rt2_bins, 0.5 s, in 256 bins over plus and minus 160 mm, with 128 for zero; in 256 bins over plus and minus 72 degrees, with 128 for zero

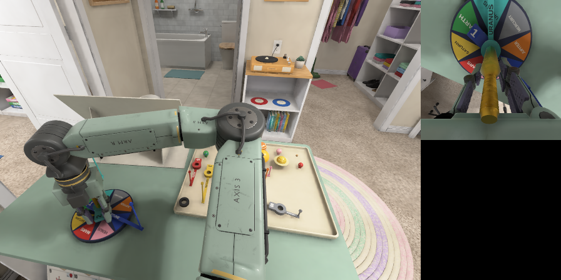R 556 275 53, -1 0 -100, 31 -95 -1, 33. Base. Camera 242 -6 532, 79 -6 -61, -7 -100 0

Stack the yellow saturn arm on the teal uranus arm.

0 132 96 152 128 128 126 154 128 128 128
